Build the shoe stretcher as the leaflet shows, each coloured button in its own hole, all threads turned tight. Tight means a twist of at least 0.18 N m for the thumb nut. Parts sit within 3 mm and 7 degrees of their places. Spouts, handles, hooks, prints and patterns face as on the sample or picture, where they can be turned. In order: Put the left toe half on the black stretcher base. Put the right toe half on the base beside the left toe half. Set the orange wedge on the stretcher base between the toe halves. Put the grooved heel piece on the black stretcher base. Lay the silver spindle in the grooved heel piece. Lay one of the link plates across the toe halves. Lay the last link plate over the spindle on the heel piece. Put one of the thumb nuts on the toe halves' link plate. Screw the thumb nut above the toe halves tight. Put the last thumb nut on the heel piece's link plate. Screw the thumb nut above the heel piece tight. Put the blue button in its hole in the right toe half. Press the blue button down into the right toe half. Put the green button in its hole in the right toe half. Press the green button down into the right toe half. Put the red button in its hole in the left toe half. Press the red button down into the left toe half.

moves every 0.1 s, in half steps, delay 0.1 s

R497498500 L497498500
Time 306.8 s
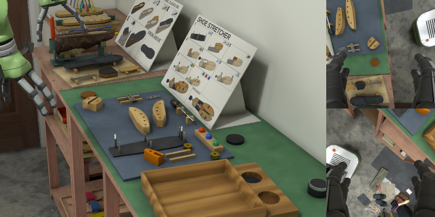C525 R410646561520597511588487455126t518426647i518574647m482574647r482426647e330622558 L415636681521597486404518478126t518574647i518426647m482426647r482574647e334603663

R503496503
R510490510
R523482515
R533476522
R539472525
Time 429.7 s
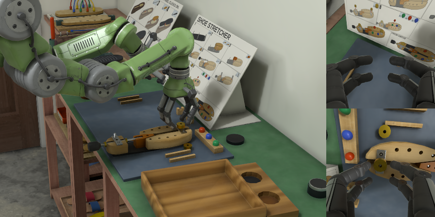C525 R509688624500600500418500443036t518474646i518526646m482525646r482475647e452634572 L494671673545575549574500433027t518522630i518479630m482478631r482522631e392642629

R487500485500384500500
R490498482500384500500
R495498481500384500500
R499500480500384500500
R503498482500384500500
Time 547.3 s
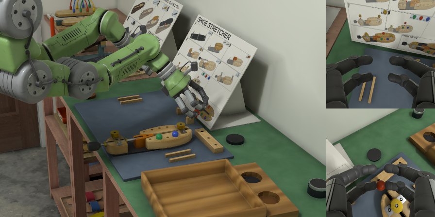C525 R526678624569571483476500403011t518487631i518514631m482515631r482485631e438633572 L487671691556574536554500416027t518522630i518479630m482478631r482522631e386644633

R402500487499490498500m500485490
R413518488499492498500
R427532490498494501500r500516491
R454538494
R480534498m500484490
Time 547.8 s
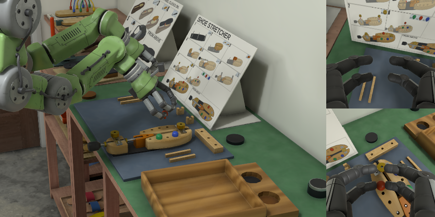C525 R501681622570571489485500401011t518487631i518514631m482515631r482485631e423640559 L487670691556574536554500416027t518522630i518479630m482478631r482522631e386644633

R494522499500500500500r500516490
hold
hold
Re500488497
Rr500517490
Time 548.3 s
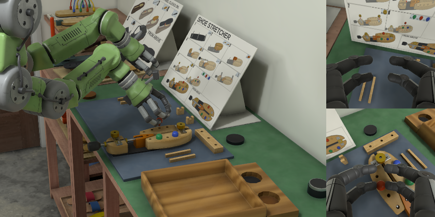C525 R500685622570571489485500401011t518487631i518514631m482515631r482485631e423640559 L487671691556574536554500416027t518522630i518479630m482478631r482522631e386644633

hold
Rm500483490
hold
R500500497
R500504497m500483489
R499508498
R499506498
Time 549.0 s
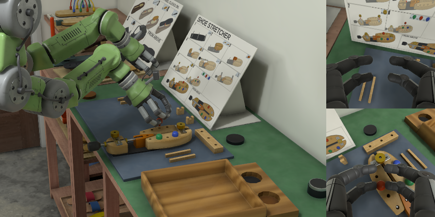C525 R500686622570571489485500401011t518487631i518514631m482515631r482485631e423640559 L487671691556574536554500416027t518522630i518479630m482478631r482522631e386644633

R499504498m500482489
hold
R497502497
R497504497r500518489
R499506498
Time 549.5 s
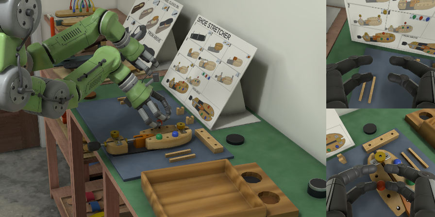C525 R500687622570571489485500401011t518487631i518514631m482515631r482485631e423640559 L487671691556574536554500416027t518522630i518479630m482478631r482522631e386644633

R499506498
R499506498
R499508498
R499508498m500481489
R499510498m500481488
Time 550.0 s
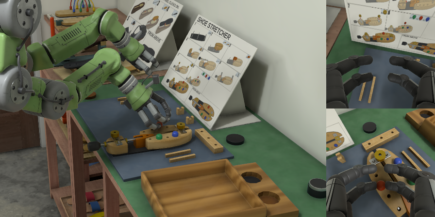C525 R500689622570571489485500401011t518487631i518514631m482515631r482485631e423641559 L487670691556574536554500416027t518522630i518479630m482478631r482522631e386644633

R499508498
hold
hold
Rt500497500i500503500m500483489r500515490
Rt500492500i500508500m500489490r500510491
Rm500490490r500508491
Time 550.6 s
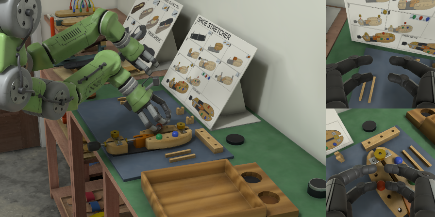C525 R500690622570571489485500401013t518485631i518515631m482515630r482485630e423641559 L487670691556574536554500416027t518522630i518479630m482478631r482522631e386644633

Rm500492491r500507492
Rm500493493r500506494
Rm500494495r500505495
Rm500495496r500504497
Rm500496497r500503498
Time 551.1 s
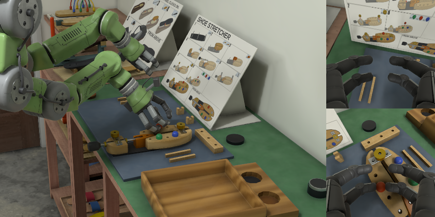C525 R501690622570571489485500401027t518479631i518522631m482515627r482484627e423641559 L487671691556574536554500416027t518522630i518479630m482478631r482522631e386644633

Rm500497499r500503499
Rm500498500r500501500
Rm500499501r500500501
Rm500500501r500499502
Rm500501501r500498502
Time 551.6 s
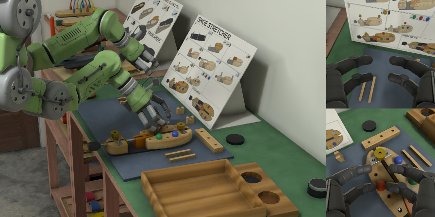C525 R500690622570571489485500401027t518479631i518522631m482516627r482484627e423641559 L487670691556574536554500416027t518522630i518479630m482478631r482522631e386644633

Rm500502501r500497502
R499498498m500503502r500497502
R500486500m500504502r500496502
R501476504m500504502
R506482513
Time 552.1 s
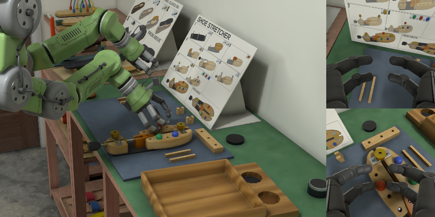C525 R500688622570571489485500401027t518479631i518522631m482519630r482480630e423640559 L487671691556574536554500416027t518522630i518479630m482478631r482522631e386644633

R508496522
R505508516
R499516506
hold
R496508498m500495499
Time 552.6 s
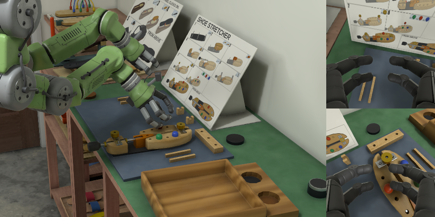C525 R502688625570571489485500401027t518479631i518522631m482525631r482479631e425640563 L487670691556574536554500416027t518522630i518479630m482478631r482522631e386644633

hold
Rm500494499
R496504501m500494499
R496496501m500493499
R496486501
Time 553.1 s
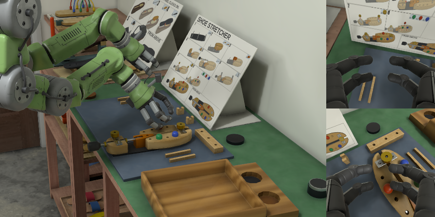C525 R502688625570571489485500401027t518479631i518522631m482525632r482479631e425640563 L487671691556574536554500416027t518522630i518479630m482478631r482522631e386644633

R497476500m500492498
R497470500m500493497
R496474498m500499499
R499478498m500503501
R500486497m500504501
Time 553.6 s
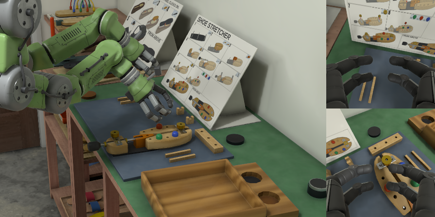C525 R502682626570571489485500401027t518479631i518522631m482518630r482479631e424638563 L486670691556574536554500416027t518522630i518479630m482478631r482522631e386644633

hold
hold
hold
R497510503
R495522507
R497526505
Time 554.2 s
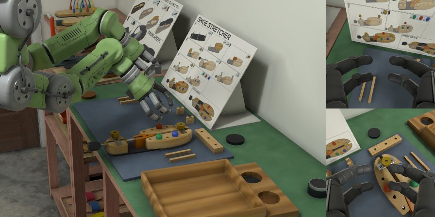C525 R502682626570571489485500401027t518479631i518522631m482521630r482479631e425638563 L487671691556574536554500416027t518522630i518479630m482478631r482522631e386644633

R497524503
R497520500
R499518498
hold
Rm500500502
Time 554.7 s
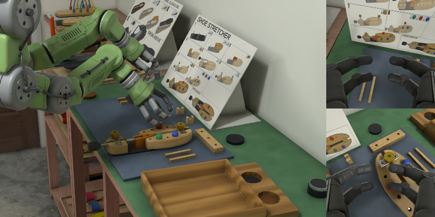C525 R502687627570570489485500401027t518479631i518522631m482522629r482479631e425639564 L487670691556574536554500416027t518522630i518479630m482478631r482522631e386644633

Rm500501503
R497514497500500500500m500501504
R496512495
R496500495
R497484497m500502504
